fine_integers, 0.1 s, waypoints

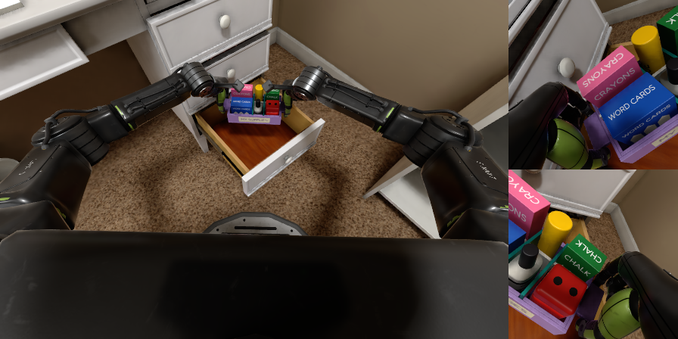R 597 -97 392, -1 5 -100, 100 6 0, 29, tips 15 16 124, 15 75 125, 6 45 63, -10 43 56, -22 42 51. L 604 118 393, 0 -4 -100, -99 13 0, 28, tips 15 -18 124, 14 -78 125, 6 -45 62, -10 -43 56, -22 -42 51. Base. Head 1 65. Camera 83 2 957, 43 1 -91, 2 -100 0
59743,-9655,39226,-21289,-22594,-491,2854,1486,1627,12442,1460,7485,12516,625,4476,6286,-976,4298,5566,-2201,4184,5097,60352,11832,39336,20493,-23416,501,2788,1506,-1848,12439,1439,-7790,12515,616,-4483,6249,-1025,-4320,5578,-2200,-4171,5119,0,0,0,229,11289

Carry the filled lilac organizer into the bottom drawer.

59663,-9682,39299,-21299,-22609,-504,1330,1609,3738,12037,1707,5452,12047,624,4427,6353,-989,4234,5587,-2151,4144,5136,60368,11823,39334,20496,-23420,504,1314,1634,-3876,11982,1685,-5872,12169,617,-4485,6241,-966,-4201,5571,-2132,-4088,5191,22,43,2,221,11283
